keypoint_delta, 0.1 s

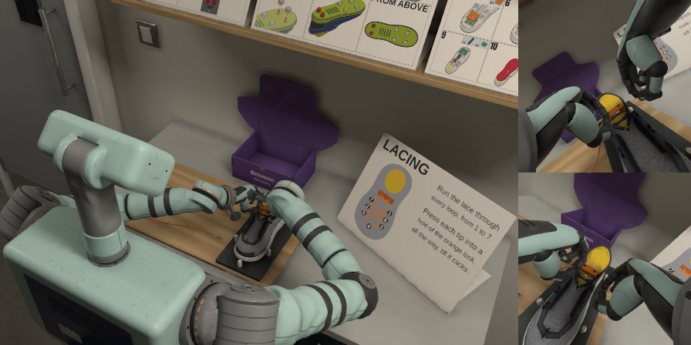R 39 1021 991, -35 93 9, 50 11 86, 0, tips 15 31 90, 15 47 92, 5 36 62. L -3 1029 1035, 41 91 10, -53 32 -79, 0, tips 15 -32 91, 16 -44 92, 5 -38 53. Base. Camera 1150, 0 65 76, 100 0 0

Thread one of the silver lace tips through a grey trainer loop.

R499513500502501500502501500t500500499i500499500m500501500 L506507491500499500500499500t501488493i502510493m500500501 B500500500
